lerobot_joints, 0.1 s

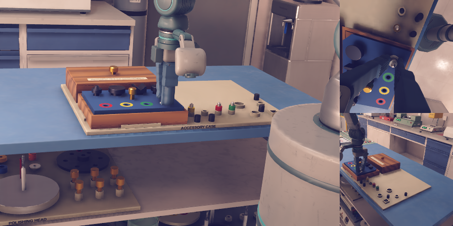R joints -54 34 117 0 29 -60, 313 384 67, 0 0 -100, -92 -39 0, 16. Torso joints 236. Base. Camera -906 343 455, 94 2 -33, 5 -100 8
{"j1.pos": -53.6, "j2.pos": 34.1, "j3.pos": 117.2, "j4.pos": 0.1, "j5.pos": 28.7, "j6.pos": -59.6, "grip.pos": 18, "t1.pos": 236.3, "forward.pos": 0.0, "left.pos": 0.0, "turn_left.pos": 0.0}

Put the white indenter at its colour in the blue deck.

{"j1.pos": -53.7, "j2.pos": 34.2, "j3.pos": 117.0, "j4.pos": 0.1, "j5.pos": 28.8, "j6.pos": -59.6, "grip.pos": 35, "t1.pos": 236.3, "forward.pos": 0.0, "left.pos": 0.1, "turn_left.pos": 0.0}
